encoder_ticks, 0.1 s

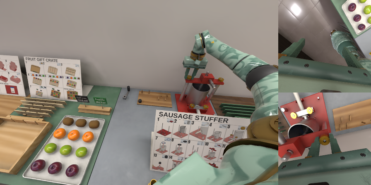R joints 60 70 -47 70 -145 120 172, 446 -575 228, -1 1 -100, 61 79 0, 28. L joints 137 96 -112 124 152 -139 84, 301 442 342, 1 0 -100, 0 -100 0, 110. Torso joints 404. Base. Camera 116 -41 626, 63 -36 -69, -49 -87 0
2736,2842,1517,2850,403,3415,4007,28,3606,3138,769,3457,3773,463,2999,110,404,0,0,2048

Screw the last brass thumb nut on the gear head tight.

2752,2846,1492,2851,416,3407,3873,38,3606,3139,769,3457,3773,463,2999,110,404,0,0,2048
